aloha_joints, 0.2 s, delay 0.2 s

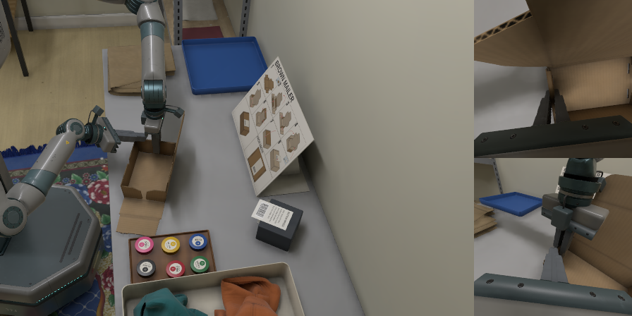R joints 25 25 -76 115 -18 -54 57, 510 70 863, 71 51 -48, 58 -81 0, 0. L joints 76 21 -112 92 73 -64 79, 559 76 811, 1 0 -100, 1 -100 0, 9. Torso joints 821. Base. Camera 837 -1083 2092, 0 67 -74, 99 9 9
[1.318, 0.360, -1.961, 1.608, 1.281, -1.113, 1.370, 0.07, 0.433, 0.432, -1.329, 2.010, -0.310, -0.949, 0.996, 0.00, 0.821, 0.000, 0.000, 0.000]

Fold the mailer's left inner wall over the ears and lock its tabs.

[1.320, 0.360, -1.959, 1.607, 1.288, -1.114, 1.366, 0.12, 0.447, 0.425, -1.347, 1.971, -0.249, -0.969, 0.981, 0.00, 0.818, 0.000, 0.000, 0.000]
